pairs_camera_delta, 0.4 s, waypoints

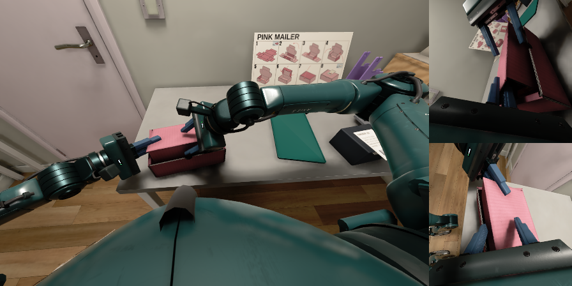R -77 -6 409, -64 32 70, -22 -95 23, 58. L -170 -5 422, 71 -40 58, 7 86 51, 6. Base. Head -10 49. Camera 419, 0 -65 -76

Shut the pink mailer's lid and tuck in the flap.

R: position x=+0 y=-1 z=-1 rotation rx=+0.5 ry=-0.3 rz=+0.3 grip=-1 | L: position x=+2 y=+4 z=+1 rotation rx=+0.9 ry=+0.8 rz=+0.6 grip=-6 | base forward=+0 left=+0 turn_left=+0.0
